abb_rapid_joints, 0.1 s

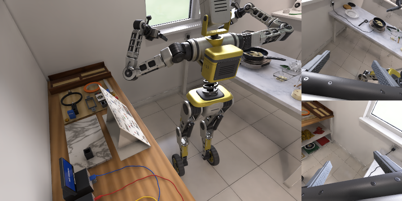R joints 67 93 -43 113 -61 57 -50, 442 -322 454, 63 55 -55, 78 -48 40, 110. L joints 23 62 26 131 -66 92 -2, 326 237 446, 40 -70 -59, -84 -54 8, 110. Torso joints 475. Base. Camera -782 583 849, 75 -17 -64, -27 -96 -5
T_ROB_R: MoveAbsJ [66.9,92.5,-43.4,112.7,-61.1,57.4,-49.6], vmax, fine, tool0;
T_ROB_R: g_MoveTo 110.0;
T_ROB_L: MoveAbsJ [22.8,61.6,25.9,131.3,-66.2,91.9,-2.0], vmax, fine, tool0;
T_ROB_L: g_MoveTo 110.0;
Set_torso [475.4];
Set_base [0.0,0.0,0.0];

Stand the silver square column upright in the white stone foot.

T_ROB_R: MoveAbsJ [66.9,92.7,-43.4,112.8,-61.0,57.3,-49.7], vmax, fine, tool0;
T_ROB_L: MoveAbsJ [22.7,61.5,26.1,131.4,-66.2,91.9,-1.9], vmax, fine, tool0;
Set_base [7.9,0.0,0.0];
